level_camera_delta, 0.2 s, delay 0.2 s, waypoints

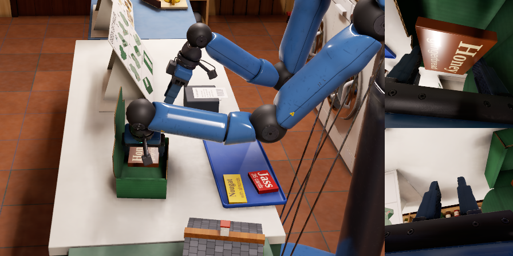R -41 873 1637, -38 93 0, 2 1 -100, 30. L -104 925 1413, -1 84 54, -100 0 -1, 84. Base. Camera 1017, 2 51 86, 100 -3 0

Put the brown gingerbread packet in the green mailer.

R500500500500500501500 L500543500500500500495 B500500500
